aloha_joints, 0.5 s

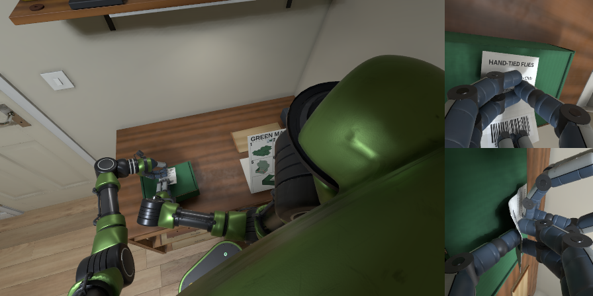R joints -41 -4 101 -21 -95 65, 484 -81 914, 74 -46 -49, 48 -14 86, 0, tips 0 -6 143, 12 7 146, -12 5 144. L joints -18 27 57 70 -87 85, 545 -107 907, -14 -47 -87, -25 -83 50, 0, tips 0 4 144, 12 -6 146, -12 -4 146. Torso joints 717. Base. Head -41 57. Camera 86 -47 1709, 40 -36 -84, -66 -75 0
[-0.306, 0.463, 1.002, 1.220, -1.520, 1.477, 0.00, 0.000, 0.004, 0.144, 0.012, -0.006, 0.146, -0.012, -0.004, 0.146, -0.710, -0.066, 1.755, -0.375, -1.655, 1.142, 0.00, 0.000, -0.006, 0.143, 0.012, 0.007, 0.146, -0.012, 0.005, 0.144, 0.717, 0.000, 0.000, 0.000, -0.721, 1.001]

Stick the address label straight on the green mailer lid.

[-0.315, 0.501, 0.845, 1.231, -1.470, 1.366, 0.00, 0.000, 0.003, 0.144, 0.012, -0.005, 0.146, -0.012, -0.003, 0.146, -0.709, -0.065, 1.754, -0.375, -1.655, 1.141, 0.00, 0.000, 0.005, 0.138, 0.012, -0.007, 0.139, -0.012, -0.009, 0.136, 0.717, 0.000, 0.000, 0.000, -0.720, 1.001]
